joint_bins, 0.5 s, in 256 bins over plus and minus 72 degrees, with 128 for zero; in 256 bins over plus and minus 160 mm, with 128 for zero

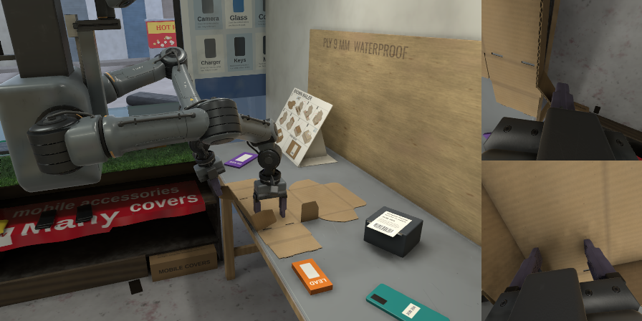R joints 95 4 -120 64 -65 17 64, 577 -57 15, 0 0 -100, 100 -3 0, 75. L joints 108 22 -125 118 -59 -14 95, 443 114 42, 27 2 -96, -96 -5 -28, 0. Torso joints 391. Base. Camera 207 -1049 637, 25 89 -37, 96 -28 -3

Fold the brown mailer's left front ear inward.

128 128 128 128 128 128 128 205 131 135 122 117 135 135 111 0 128 128 128 128
